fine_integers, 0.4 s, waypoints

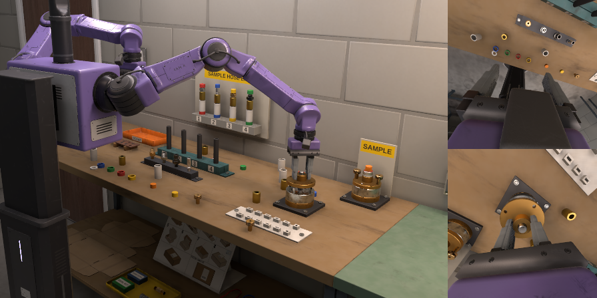R 410 -676 111, 0 0 -100, -60 80 0, 35. L 359 -5 307, 0 0 -100, 0 -100 0, 94. Base. Camera -957 -1215 646, 81 50 -30, 53 -85 2
41043,-67569,11125,10007,-29765,-29,3471,35931,-451,30708,-31414,-6,10,9400,0,0,0

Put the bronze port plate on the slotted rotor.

40966,-67567,11085,10038,-29748,-14,2425,35877,-432,30717,-31416,-13,3,9400,7,1,0
